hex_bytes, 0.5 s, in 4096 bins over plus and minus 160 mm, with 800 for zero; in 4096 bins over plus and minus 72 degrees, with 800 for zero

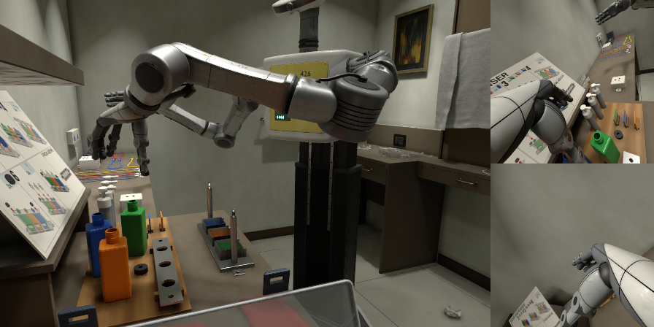R -445 -15 1214, -1 4 -100, -100 9 1, 104, tips 9 -10 133, 25 112 135, 7 113 135, -11 113 131. L -255 126 676, -13 97 21, 86 21 -46, 104, tips 9 10 133, 25 -112 135, 7 -113 135, -11 -113 131. Base. Camera 361, 0 20 98, 100 1 0

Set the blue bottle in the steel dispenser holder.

80080080080080080000080080080080080080080080080080080080061F8358AA70B662A27000800800800800800800800800800800800800800800800
